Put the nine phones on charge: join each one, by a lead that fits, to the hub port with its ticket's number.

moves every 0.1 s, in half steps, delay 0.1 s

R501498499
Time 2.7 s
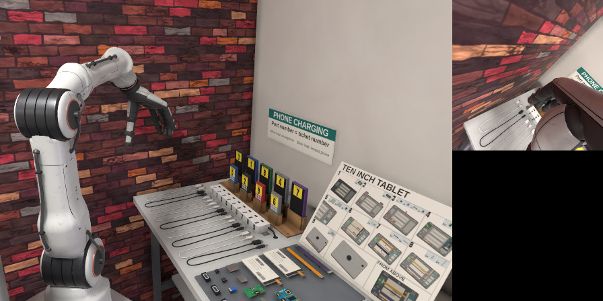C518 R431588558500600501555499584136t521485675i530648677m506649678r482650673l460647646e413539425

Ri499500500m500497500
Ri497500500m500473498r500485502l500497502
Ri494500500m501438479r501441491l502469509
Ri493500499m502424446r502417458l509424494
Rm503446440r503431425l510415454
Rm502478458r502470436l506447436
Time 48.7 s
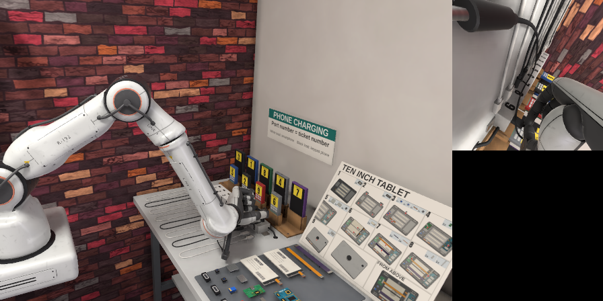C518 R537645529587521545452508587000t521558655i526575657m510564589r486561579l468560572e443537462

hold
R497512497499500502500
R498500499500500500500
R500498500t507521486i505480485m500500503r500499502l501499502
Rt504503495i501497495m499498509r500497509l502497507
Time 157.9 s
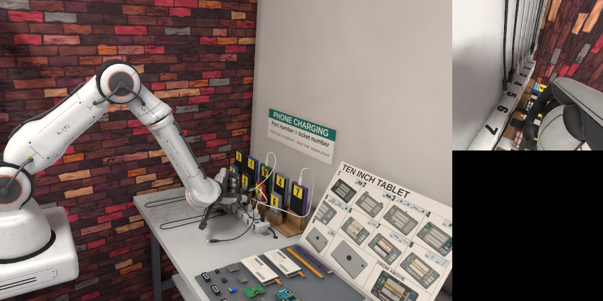C518 R522644555584536541456500590000t523558655i526577657m510564589r486561580l469559573e433530477

R496526494
R496530494
R496528494
R496522494
hold
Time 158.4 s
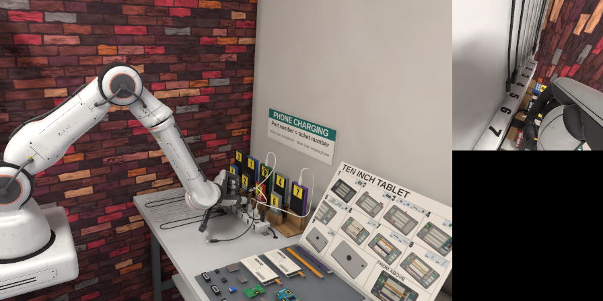C518 R522645555584536541456500590000t523558655i526577657m510564589r486561580l469559573e434531477

R495522496
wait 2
R497510497
R499498497500500500500
R499496497t505521486i505480485m500500503r500499502l501499502
Rt502504495i501496494m499499506r500495505l501499505
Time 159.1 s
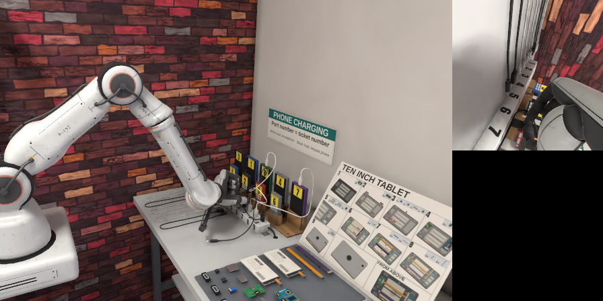C518 R522645555584536541456500590000t523558655i526577657m510564589r486561580l469559573e434531477

Rt501491500i499508499m499496512r500497511l501498506
Rt501489501i499510500m499498512r500498510l501497509
Rt501488502i499510502
Rt500495500i499504501m500501505r500500503
Ri499500500r500500502l500500502
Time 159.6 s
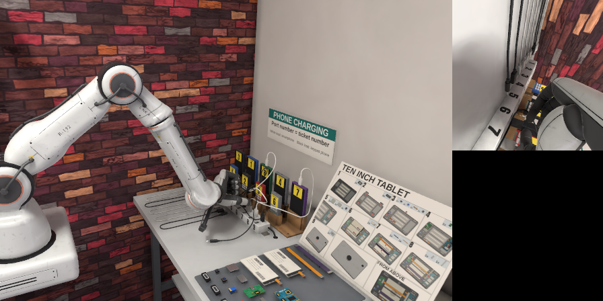C518 R522645555584536541456500590007t525546655i525587657m509561604r486557593l470555584e433530477

Rt500501500i500499500
hold
hold
R478484489
R459470476501500503500
R448466460506500515500
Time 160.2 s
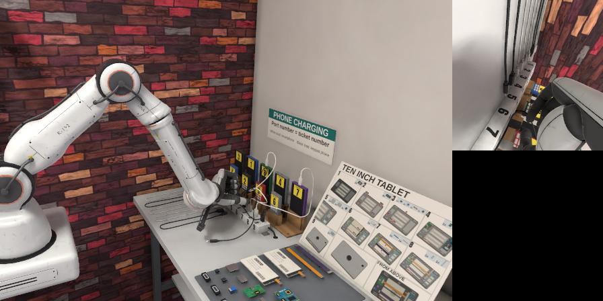C518 R518642553584536541456499590006t525547655i525587657m509561605r486557594l470556585e431526476

R448472445510500527500
R458480436515502539500
R469488433516502547500
R489490437516500554500
R507490446515498556500
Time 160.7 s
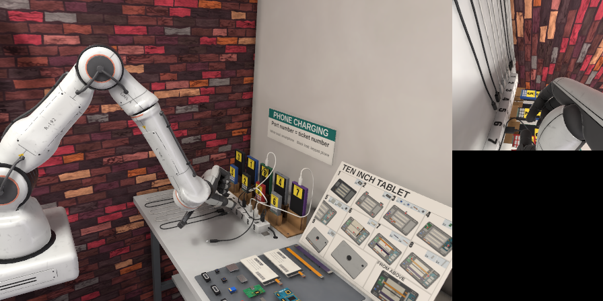C518 R507639539569556546461476589006t525547655i525587657m509561605r486557594l470556585e426520466

R521488450514496555500
R524490451509496556500t500502500i500497500
R526488454501494555500t501505498i501494498m500501499r500500498l501500499
R526488454495492555500t500502500i500498500m500501500r500501500l501500500
R526486454487494553500t500506497i501494497m500500499r500500499l500500499
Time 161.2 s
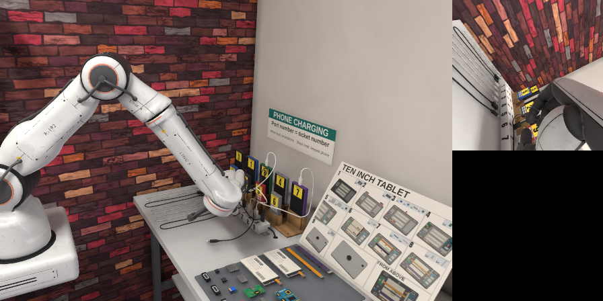C518 R511637526532579553476453585001t525550654i526583656m509562605r486557593l470556584e433524457

R523490455479496550500t499499501i499501501m500500501r500500501l500500501
R517494455474498548500
R509504454470502547500
R500514454467506544500i500501500
R494522454465508541500
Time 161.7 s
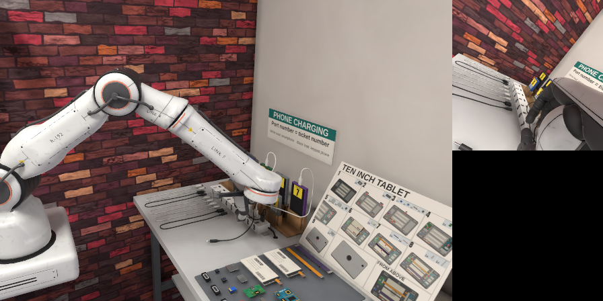C518 R513638513490594533494466594002t524550655i525584657m509562606r486557594l470556585e441532454

R490526455464510539500
R489530456463510536500
R490538467468510527500
R490544478477508518500
R493528489489504509500
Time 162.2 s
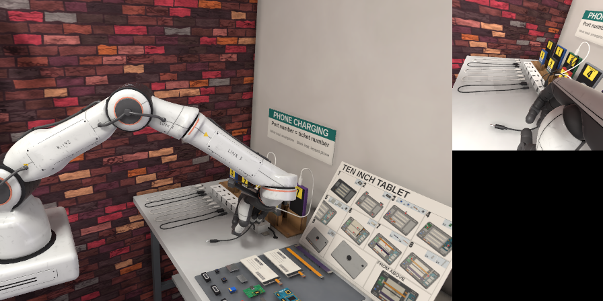C518 R510647500461592507509497600002t524550655i526584656m509562606r486557594l470556585e446541455

R497508497
hold
hold
hold
hold
R497498501
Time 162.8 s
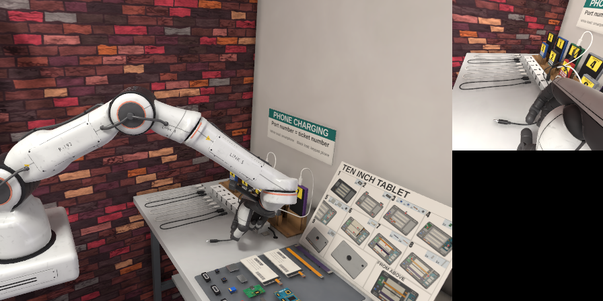C518 R509649499458591504510500599002t524550655i526584656m509562606r486557594l470556585e448543455

hold
R497498501
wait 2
R463522517498484499500t500497500i499503500
R429546531496468501500
R427556535496468501500
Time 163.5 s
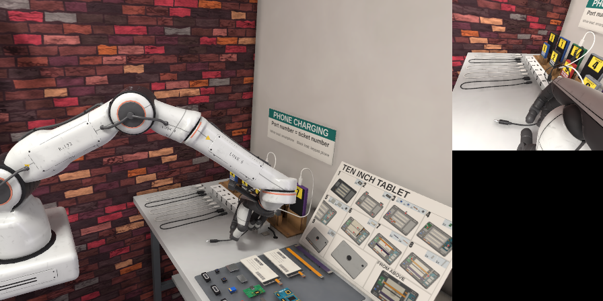C518 R507651500459591502506500600003t524549655i525584656m509562606r486557594l470556585e447543457

R451550522498478499500
R473538510500488500500
R489526503500496500500t500504500i500497500
R498512499t500506500i500495500
Ri500496501
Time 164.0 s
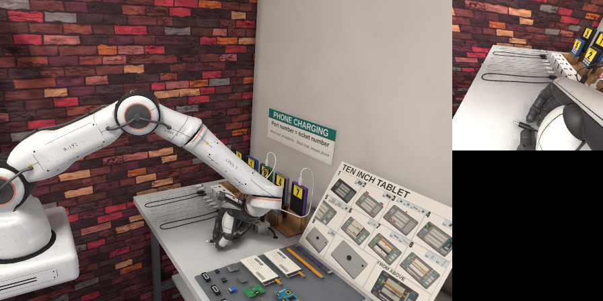C518 R495663505459591493488502599005t525548654i525586656m509562606r486557594l470556585e448545463

Ri500496501
Ri500496501
Rt499502501
Rt499503501i500496501
Ri500496501
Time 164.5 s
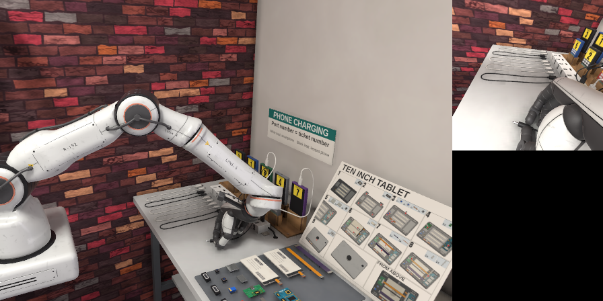C518 R496663506460591493488502599000t525553654i526580656m509562605r486557594l470556585e448546463

Rt499502498i500497498r500500499l500500499
Rt501512493i503488493m500500496r500500496l500500497
Rt502522487i504480487m500499495l501500496
Rt503524486i505478486r500500496l501501496
Rm500500495r500500496l501501496
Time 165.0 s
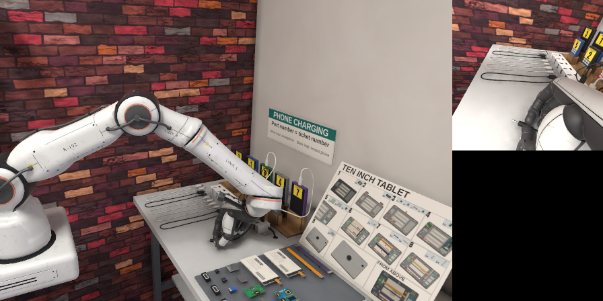C518 R496663505459591493488502599000t526555653i528578655m509561601r486557590l470556582e448546463

Rt503524487i504477487m500500495r500500496l501501496
Ri505478487m500500496r500501496l501501497
Rm500500496r500501496l500501497
Rm500500496r500501496l500501497
R496502499m500500496r499501496l500501497
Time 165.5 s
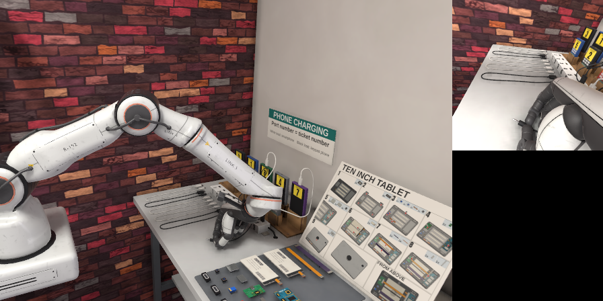C518 R496663505459591493488502599000t526555653i526578655m509561594r486558584l470558576e448546463

R496494499m500501497l500501497
R496484499t503524486m500502498r499502498
R496474499t503522487i505479487m500502498r500502498l500501498
R499464497t502518490i504483490m500501497r500502498l500501498
R499462497t502514493i503487493m500501496r500501497l500501498
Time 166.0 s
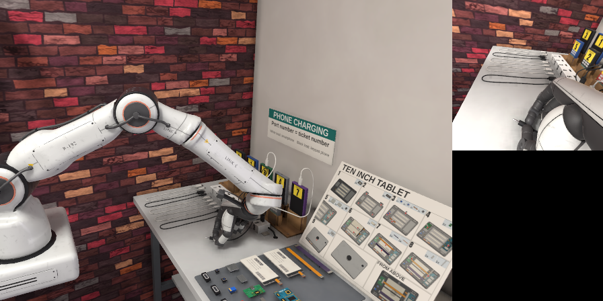C518 R495660505459591493488502599000t526556653i526578655m509563590r486559580l469559573e447544463

R500474500t501510495i502490495m500501497r499502498
Ri502491495m500501500
R498498499r500501500l500500501
hold
hold
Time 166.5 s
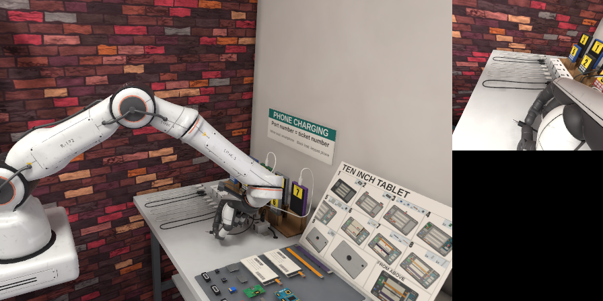C518 R495655505459591493488503599000t525555654i527578656m509564587r485561578l468560571e446541462

R498500499
hold
R498500499
hold
hold
R513476506520500485500
